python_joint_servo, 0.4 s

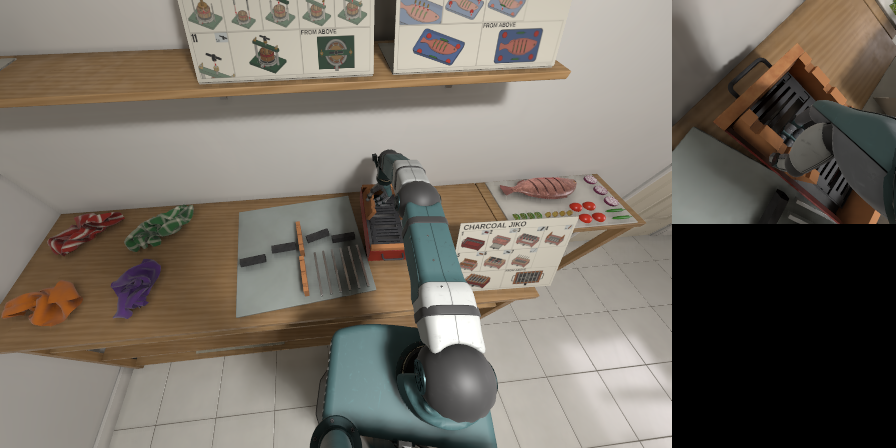R joints -7 80 41 59 86, 728 114 128, -11 59 -80, 15 -78 -60, 15, tips 15 33 123, 21 62 124, 5 63 125. Torso joints 852. Base. Head 7 55. Camera 12 182 953, 57 7 -82, 12 -99 0
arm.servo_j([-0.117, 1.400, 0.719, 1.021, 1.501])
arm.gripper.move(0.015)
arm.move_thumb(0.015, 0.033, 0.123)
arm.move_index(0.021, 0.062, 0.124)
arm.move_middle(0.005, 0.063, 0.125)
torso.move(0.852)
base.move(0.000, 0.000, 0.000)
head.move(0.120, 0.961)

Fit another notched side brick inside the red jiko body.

arm.servo_j([-0.123, 1.442, 0.670, 1.027, 1.507])
arm.gripper.move(0.000)
arm.move_thumb(0.016, 0.043, 0.120)
arm.move_index(0.021, 0.054, 0.122)
arm.move_middle(0.005, 0.057, 0.123)
